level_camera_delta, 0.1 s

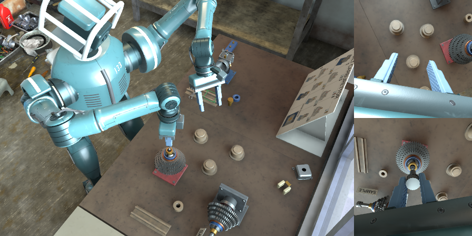R -20 964 658, 1 100 0, 11 0 99, 24. L 119 965 802, 17 91 -38, -92 1 -39, 57. Base. Camera 1172, 0 79 61, 100 0 0

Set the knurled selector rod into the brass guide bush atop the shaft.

R500499500500498500495 L500500500500500500500 B500500500
